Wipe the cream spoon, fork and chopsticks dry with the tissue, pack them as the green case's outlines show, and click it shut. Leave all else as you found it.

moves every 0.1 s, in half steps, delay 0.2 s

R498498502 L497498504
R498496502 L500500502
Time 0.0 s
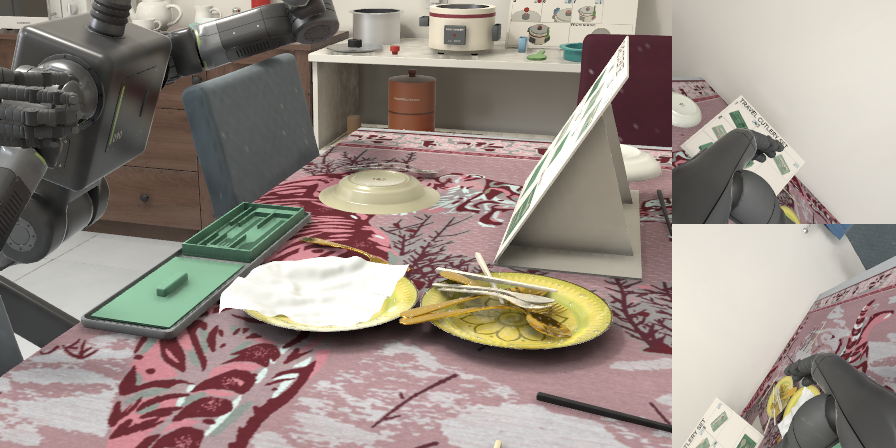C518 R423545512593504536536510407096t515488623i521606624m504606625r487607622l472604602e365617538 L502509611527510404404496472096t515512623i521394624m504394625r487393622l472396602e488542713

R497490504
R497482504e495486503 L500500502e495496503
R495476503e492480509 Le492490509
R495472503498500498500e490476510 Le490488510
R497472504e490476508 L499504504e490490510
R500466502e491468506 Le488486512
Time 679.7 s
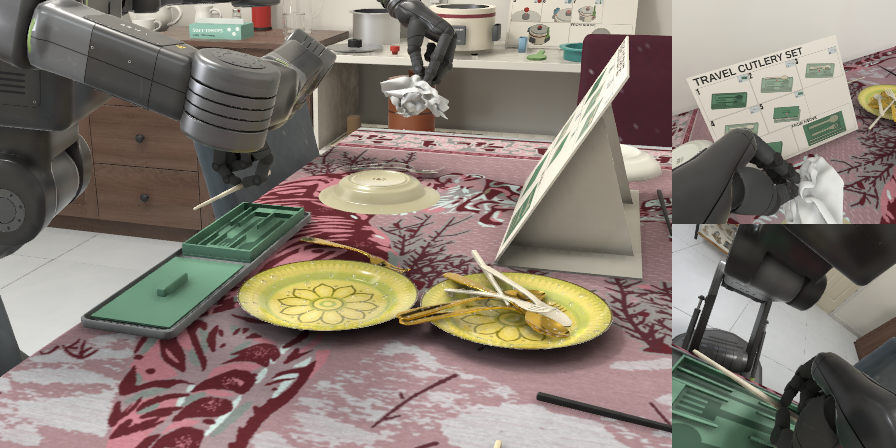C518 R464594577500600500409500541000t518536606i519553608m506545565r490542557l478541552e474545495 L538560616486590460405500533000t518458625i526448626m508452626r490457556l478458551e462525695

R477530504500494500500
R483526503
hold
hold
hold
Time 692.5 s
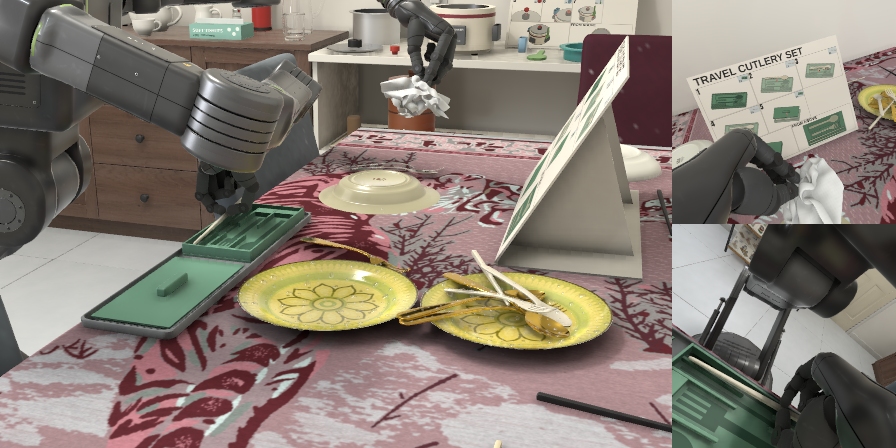C518 R459605577500600500405500533000t517536607i519553608m506545565r490542557l478541552e473551498 L538560616486590460405500533000t518458625i526449626m508452626r490457556l478458551e462525695

hold
hold
hold
hold
hold
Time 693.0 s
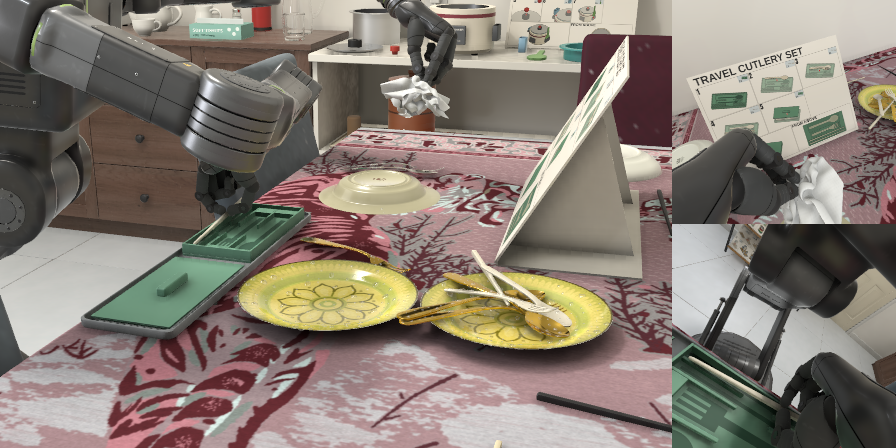C518 R459605577500600500405500533000t517536607i519553608m506545565r490542557l478541552e473551498 L538560616486590460405500533000t518458625i526449626m508452626r490457556l478458551e462525695

R498500498500504498500
R497500495502510498500t502504498i501496498
R497500495507508497500
R497500495511502496500
hold
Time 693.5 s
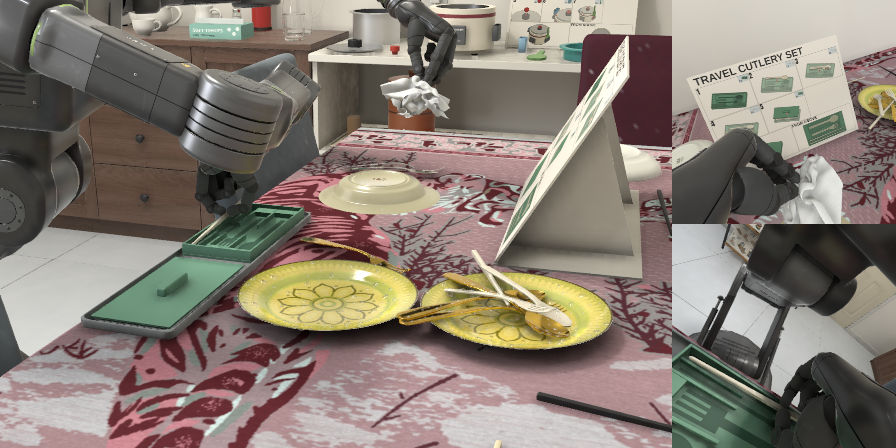C518 R459605577501600501407500537000t518536607i519553608m506545565r490542557l478541552e472551495 L538560617486590460405500533000t518458625i526449626m508452626r490457556l478458551e462525695

R498500498
hold
hold
hold
hold
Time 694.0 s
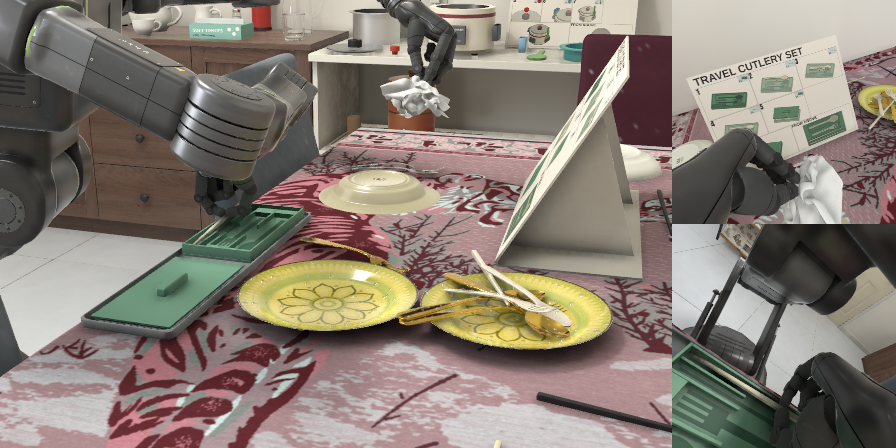C518 R459606577502600505407500537000t518536607i519553608m506545565r490542557l478541552e471552494 L538560616486590460405500533000t518458625i526449626m508452626r490457556l478458551e462525695

hold
Ri500497498
Rt500501499i500499499
Rt500499500i500501500
Rt500498500
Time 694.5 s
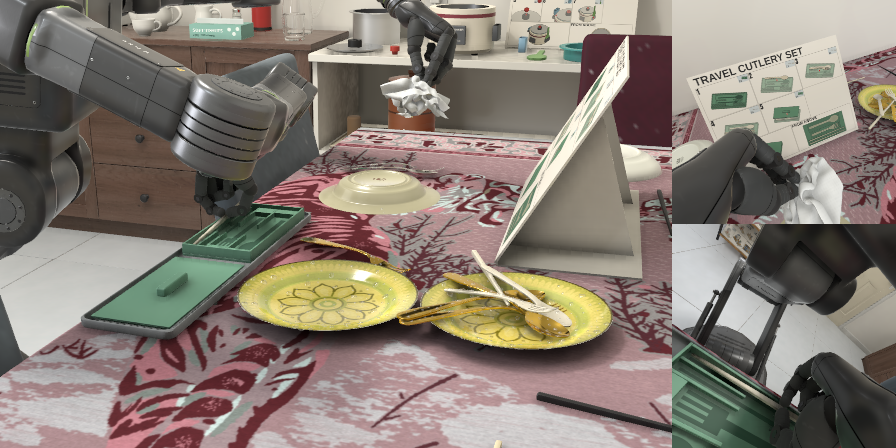C518 R459606577502600505407500537000t518536607i519553608m506545565r490542557l478541552e471552494 L538560616486590460405500533000t518458625i526449626m508452626r490457556l478458551e462525695

Rt500497500i500502500
Rt500495500i499507500m500499504r500499502l500500502
Rt500498500i499507500m500500506r500498504
Rt499500500m500499507r500497504l501497504
Rm500500502r500498504l500499503
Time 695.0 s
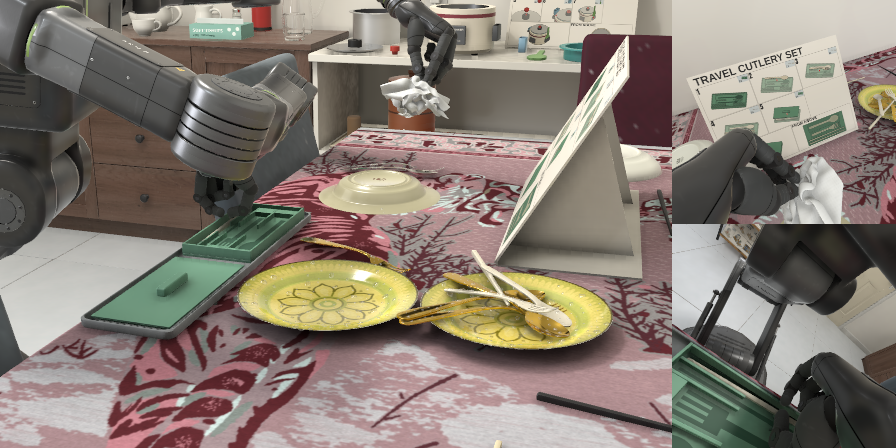C518 R459606577502600505407500537003t518532606i519557608m506544567r490542558l478541553e471552494 L538560616486590460405500533000t518458625i526449626m508452626r490457556l478458551e462525695

Rm500500502l500500503
Rm500500502r500500502l500500503
Rr500500502
Rm500500502
Rr500501502l501500501
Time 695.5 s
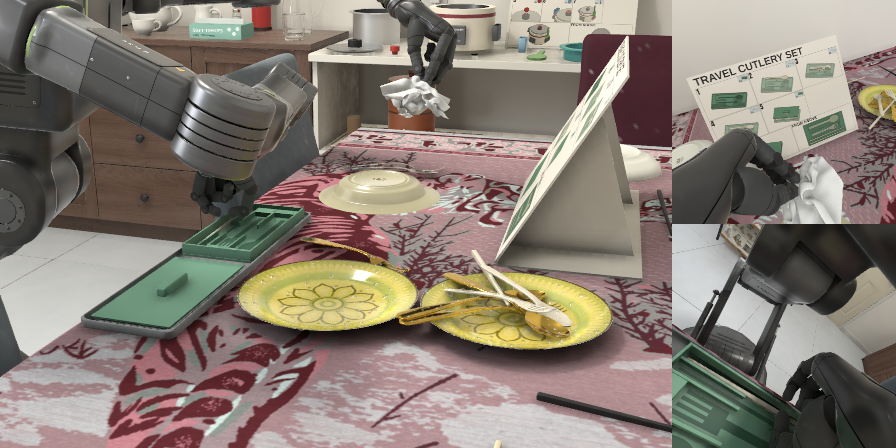C518 R459606577502600505407500537004t517533606i518561608m506544573r490539564l478539558e471552494 L538560616486590460405500533000t518458625i526449626m508452626r490457556l478458551e462525695

Rm500500501
hold
R498494498
R498486498
R501478496
R503474494500502500500e503482492
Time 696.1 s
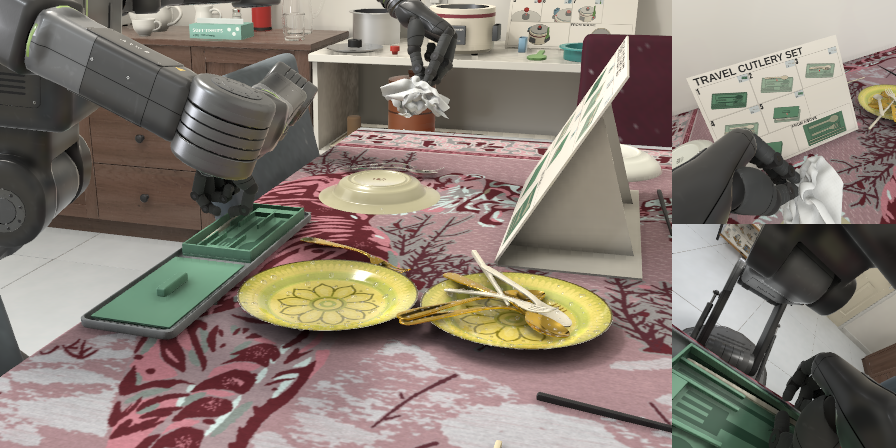C518 R459605577502600505407500537004t517533606i518561608m506543574r490540566l479539559e471551493 L538560616486590460405500533000t518459625i526449626m508452626r490457556l478458551e462525695

R510470488500508500500e500478486
R516466480498514502500e496476477
R521460473495520503500
R524456470495520503500
R526456470495520503500
